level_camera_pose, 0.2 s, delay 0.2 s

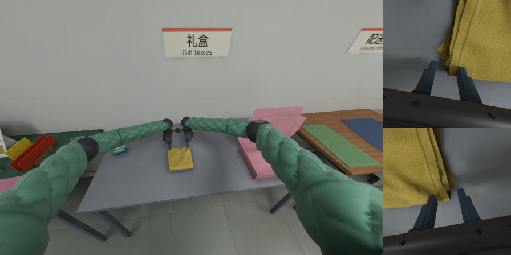R -30 775 737, 2 99 -13, -14 13 98, 36. L -175 776 715, 2 99 -13, 14 -13 -98, 36. Base. Camera 819, 0 63 78, 100 0 0
R492694434502599487486513598036 L456694429502599487514487402036 B500500500

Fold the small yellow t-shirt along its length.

R493699433502599488486512598036 L456699428502599488514488402036
